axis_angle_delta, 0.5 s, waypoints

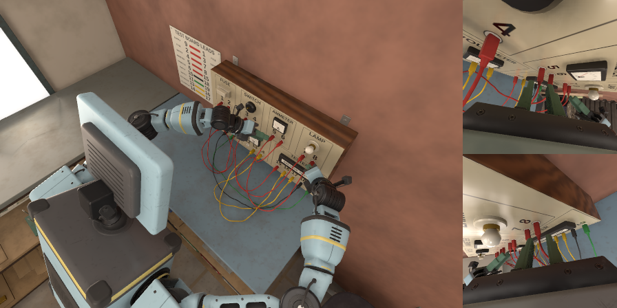R 697 -287 285, 64 54 -55, 0 -71 -70, 25. L 701 -57 288, 57 -59 -58, -2 -71 70, 25. Base. Camera 113 -419 1099, 44 40 -81, 68 -74 0

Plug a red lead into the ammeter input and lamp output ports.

right position: -9.5 -0.6 1.5; rotation: -0.10 0.71 0.70 0.1
left position: -9.4 0.7 1.6
base: 0.0 0.0 0.0
